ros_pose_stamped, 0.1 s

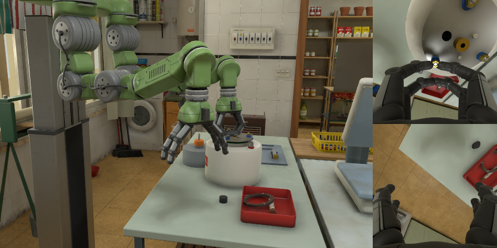R 506 -377 228, 0 1 -100, 76 66 0, 126, tips 19 -85 140, 18 85 140, -18 85 140, -18 -85 140. L 571 -3 191, 6 -7 -100, 89 46 2, 7, tips 18 12 131, 18 -11 131, -18 -6 130, -18 6 130. Base. Camera 646 -1235 503, -19 96 -21, 98 19 1
right_pose: {position: {x: 0.5058, y: -0.3766, z: 0.2284}, orientation: {x: -0.415, y: -0.910, z: -0.003, w: 0.003}}
right_gripper: {position: 0.1261}
right_thumb: {thumb_x: 0.0186, thumb_y: -0.0852, thumb_z: 0.1398}
right_index: {index_x: 0.0184, index_y: 0.0848, index_z: 0.1398}
right_middle: {middle_x: -0.0184, middle_y: 0.0851, middle_z: 0.1398}
right_ring: {ring_x: -0.0184, ring_y: -0.0852, ring_z: 0.1397}
left_pose: {position: {x: 0.5705, y: -0.0035, z: 0.1907}, orientation: {x: 0.520, y: 0.853, z: -0.014, w: 0.047}}
left_gripper: {position: 0.0073}
left_thumb: {thumb_x: 0.0178, thumb_y: 0.0122, thumb_z: 0.1307}
left_index: {index_x: 0.0184, index_y: -0.0111, index_z: 0.1307}
left_middle: {middle_x: -0.0184, middle_y: -0.0056, middle_z: 0.1303}
left_ring: {ring_x: -0.0184, ring_y: 0.0061, ring_z: 0.1301}
base: {forward: 0.0000, left: 0.0000, turn_left: 0.000}

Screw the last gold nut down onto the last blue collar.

right_pose: {position: {x: 0.5060, y: -0.3761, z: 0.2285}, orientation: {x: -0.415, y: -0.910, z: -0.002, w: 0.003}}
right_thumb: {thumb_x: 0.0186, thumb_y: -0.0847, thumb_z: 0.1398}
right_index: {index_x: 0.0184, index_y: 0.0850, index_z: 0.1399}
right_middle: {middle_x: -0.0184, middle_y: 0.0849, middle_z: 0.1398}
right_ring: {ring_x: -0.0184, ring_y: -0.0848, ring_z: 0.1402}
left_pose: {position: {x: 0.5621, y: -0.0047, z: 0.1900}, orientation: {x: 0.711, y: 0.701, z: -0.025, w: 0.041}}
left_gripper: {position: 0.0000}
left_thumb: {thumb_x: 0.0179, thumb_y: 0.0074, thumb_z: 0.1280}
left_index: {index_x: 0.0184, index_y: -0.0038, index_z: 0.1268}
left_middle: {middle_x: -0.0184, middle_y: 0.0001, middle_z: 0.1274}
left_ring: {ring_x: -0.0184, ring_y: 0.0004, ring_z: 0.1272}
base: {forward: 0.0001, left: 0.0000, turn_left: 0.000}
